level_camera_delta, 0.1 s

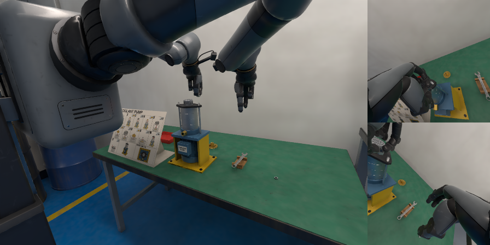R 214 136 658, 0 100 0, 40 0 92, 62, tips 17 8 123, 27 86 125, 6 86 125, -13 41 66. L 54 98 759, 0 100 1, -14 1 -99, 1, tips 17 -34 108, 25 -57 109, 6 -45 63, -14 -43 56. Base. Camera 456, -2 27 96, 100 8 0

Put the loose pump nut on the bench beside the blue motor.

R500500500500500500501t500500500i500500500m500500500r500500499 L527534467499521500499t502492496i499508495m500500500r500500500 B500500500
